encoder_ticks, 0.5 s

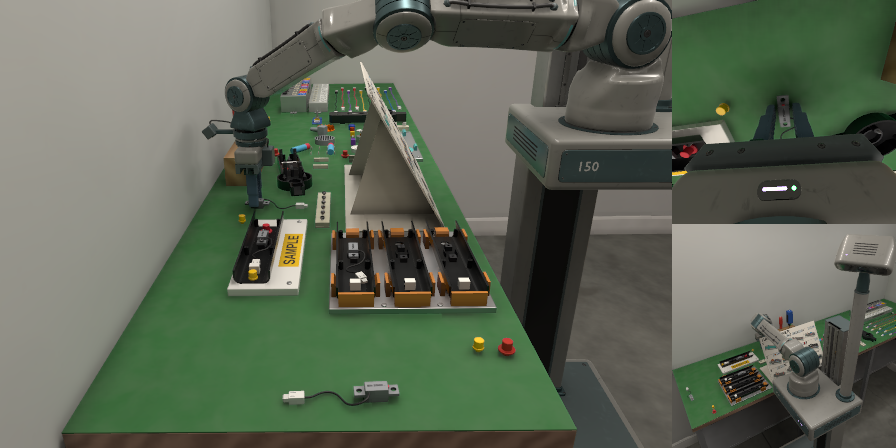R joints 81 81 -43 53 50 60 -27, -33 -672 21, -1 0 -100, -100 4 1, 24. Torso joints 613. Base. Camera 1066 -452 446, -91 -4 -40, -4 100 -1
2965,2970,1563,2653,2615,2735,1743,24,613,0,0,2048

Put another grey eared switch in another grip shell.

2965,2972,1564,2650,2615,2736,1744,0,613,0,0,2048
